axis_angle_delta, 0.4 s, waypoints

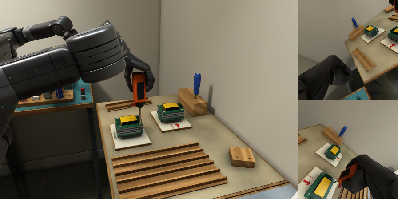R 504 29 213, 0 -6 -100, 100 0 0, 36, tips 15 21 124, 20 71 126, 3 72 125, -13 72 121, -28 68 109. L 358 380 202, 1 -1 -100, -100 0 -1, 0, tips 14 -41 125, 21 -51 126, 4 -52 125, -13 -51 122, -27 -53 109. Base. Camera 309 -730 529, 27 87 -42, 96 -30 0

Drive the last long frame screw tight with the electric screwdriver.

right position: 0.0 0.1 0.9; rotation: 0.92 -0.39 -0.06 0.2; gripper: 2.1; thumb: 0.1 3.8 -1.4; index: 0.1 -2.2 -0.7; middle: 0.1 -1.2 -0.4; ring: 0.0 -0.4 -0.1; little: 0.0 0.0 0.0
left position: 0.0 0.0 0.0; rotation: -0.84 0.55 -0.07 0.1; thumb: 0.1 -0.3 -0.1; index: 0.0 0.0 0.0; ring: 0.0 0.1 0.0; little: 0.0 0.0 0.0
base: 0.0 0.0 0.0
